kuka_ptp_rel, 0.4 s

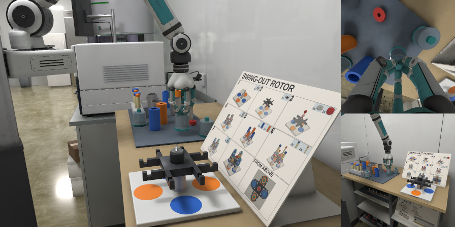R joints 28 43 107 0 30 107, 507 -239 106, 0 0 -100, -71 -70 0, 13, tips 0 -14 146, 15 -5 147, 9 12 147, -8 11 146, -12 -4 146. Torso joints 839. Base. Camera -87 -1059 376, 53 80 -27, 83 -56 -3

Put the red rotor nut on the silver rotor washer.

PTP_REL {A1 0.31, A2 2.14, A3 0.06, A4 0.01, A5 -2.21, A6 -0.32}
GRIP(11.1)
SET_thumb({thumb_x 0.0, thumb_y -9.8, thumb_z 4.9})
SET_index({index_x 13.9, index_y -3.8, index_z 7.0})
SET_middle({middle_x 7.9, middle_y 12.8, middle_z 7.2})
SET_ring({ring_x -7.8, ring_y 10.8, ring_z 6.8})
SET_little({little_x -12.7, little_y -3.9, little_z 6.7})
